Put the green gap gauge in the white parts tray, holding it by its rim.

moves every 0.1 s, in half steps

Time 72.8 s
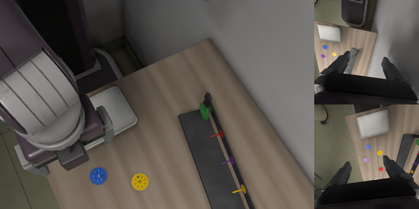C568 R475625279500600500587500549094e443516312 L538605348500600500588500548094e505494379

R499498502500500500460 L497498501
R508508509502508497500
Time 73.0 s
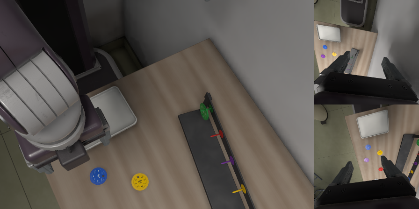C568 R476625279500600500588500548068e443516312 L538605347500600500588500548094e505494379

R526522519504522489500
R546538533508538482500 L499498502
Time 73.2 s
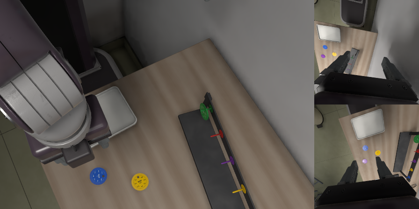C568 R479629282505600502592495539054e444517312 L538605347500600500588500548094e505494379

R562550545511550476500
R569554549515558474500
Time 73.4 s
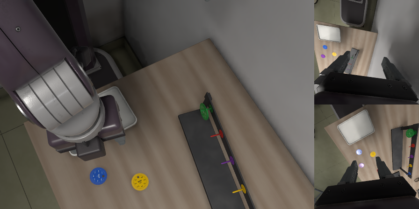C568 R486634287513599505597486521054e447520312 L538605347500600500588500548094e505494379

R567554548520560472500
R566548545523560472500
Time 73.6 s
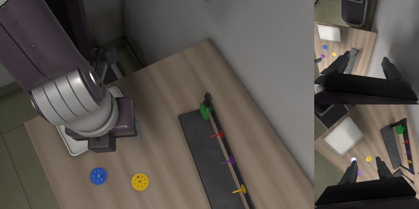C568 R492639290521598507598479504054e450525311 L538605348500600500588500548094e505494379

R564544541527560474500
R562540537528558475500
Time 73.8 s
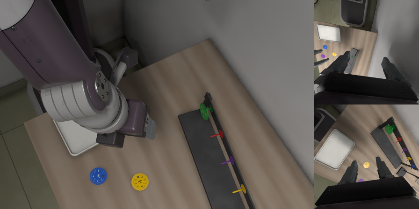C568 R499644294531595510594471481054e452530312 L538605348500600500588500548094e505494379

R558536535533556475500
R557532533535554474500
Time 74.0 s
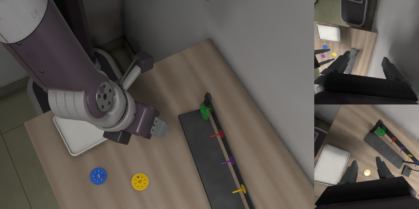C568 R507649299543589514582467454054e453536313 L538605348500600500588500548094e505494379

R555528529539554476500
R551524527541552477500
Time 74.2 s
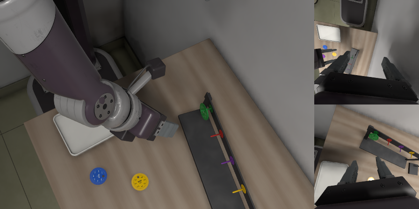C568 R512652302553583516569469435054e453543313 L538605348500600500588500548094e505494379

R548520525542550478500
R544516523546548480500
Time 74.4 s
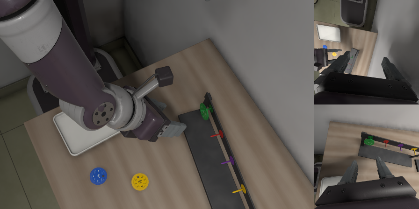C568 R518654304561577518554476420054e454548313 L538605348500600500588500548094e505494379

R542512519549546479500
R538508515545540482500
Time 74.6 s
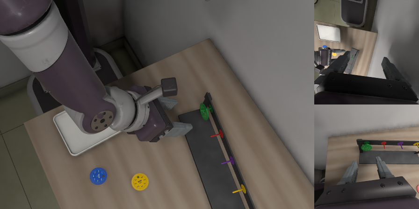C568 R522656306569569521539488409054e455553313 L538605348500600500588500548094e505494379

R528506511538530485500
R523504508527518490500
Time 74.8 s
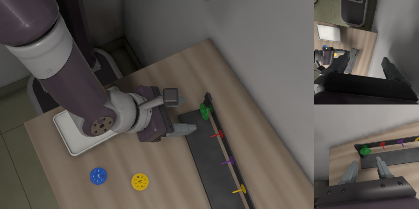C568 R525657307574563522530498405054e456557312 L538605348500600500588500548094e505494379

R519504506
R515502506
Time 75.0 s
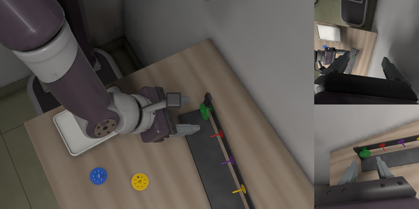C568 R527657307575562523529500404054e457560312 L538605348500600500588500548094e505494379

hold
R499498502500502500500
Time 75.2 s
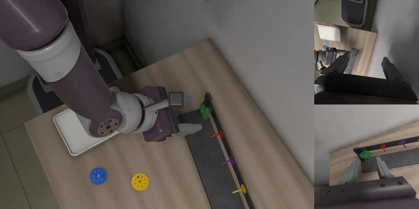C568 R528657308575562522528500404054e457560313 L538605348500600500588500548094e505494379

hold
hold
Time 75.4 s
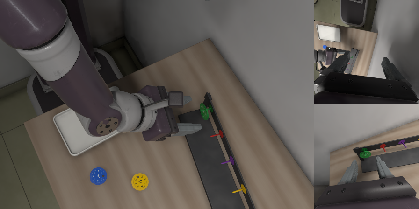C568 R528657308575562522528500404054e457560313 L538605348500600500588500548094e505494379

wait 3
R496496500
hold
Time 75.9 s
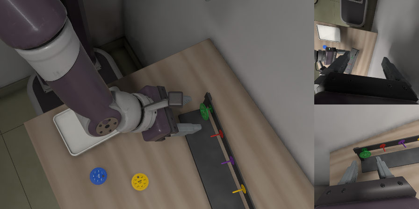C568 R528657307575562522528500404054e457560313 L538605348500600500588500548094e505494379

hold
hold
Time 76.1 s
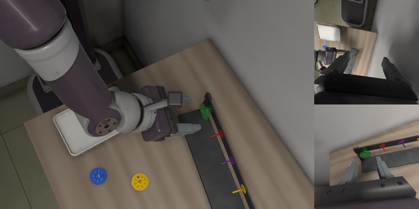C568 R527657307575562522528500404054e457560313 L538605348500600500588500548094e505494379

R507504504500496500500
R516510509498492499500
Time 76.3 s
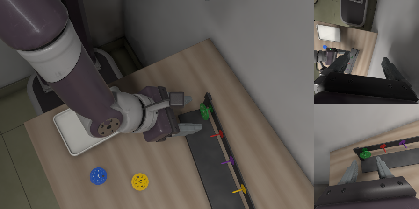C568 R528657308575562523529500404054e458560313 L538605348500600500588500548094e505494379

R524512511499492497500
R524510511501494498500
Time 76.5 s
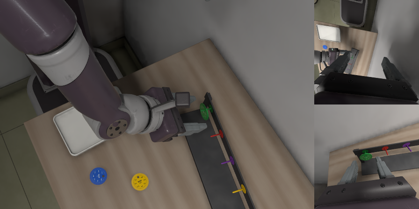C568 R532659309575561525532500405054e459563313 L538605348500600500588500548094e505494379

R518506508
R509502505
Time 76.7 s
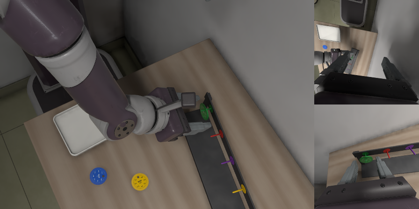C568 R533660310574561526533500406054e461564313 L538605348500600500588500548094e505494379

hold
R499498502
hold
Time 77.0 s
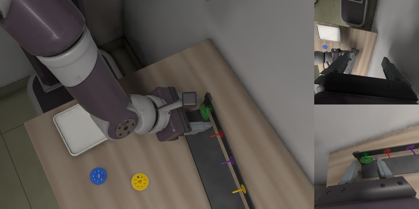C568 R534660310575561526533500406054e461565313 L538605348500600500588500548094e505494379

R497498501500500500460
R497498501500500500460
